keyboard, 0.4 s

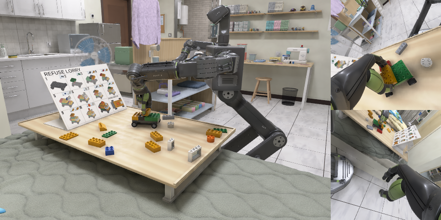R 122 248 1794, 0 100 0, -64 0 -77, 31, tips 15 24 125, 23 70 126, 6 70 125, -10 40 67, -22 39 60. L -95 342 1116, 0 100 -2, -19 -2 -98, 58, tips 15 -10 124, 24 -83 126, 6 -83 125, -10 -42 56, -22 -42 51. Base. Camera 529, 0 29 96, 100 0 0

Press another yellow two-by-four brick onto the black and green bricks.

L> f6 x15
